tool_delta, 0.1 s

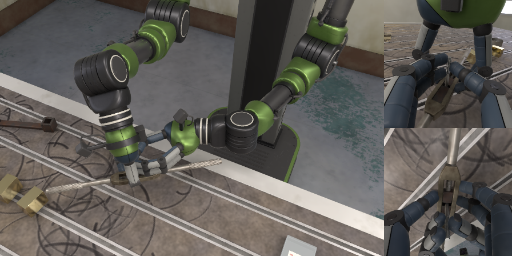R -134 620 420, 0 100 -1, -40 0 91, 22, tips 0 -20 144, 12 22 146, -12 17 146. L -114 586 427, -81 6 -58, -58 3 82, 1, tips 0 10 145, 12 -8 147, -12 -8 147. Camera 1533, 0 75 67, 100 0 0

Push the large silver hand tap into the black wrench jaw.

R500500499500500500485t500528487i500476490m500475488 L497500500500500500499t500494497i500507497m500507497
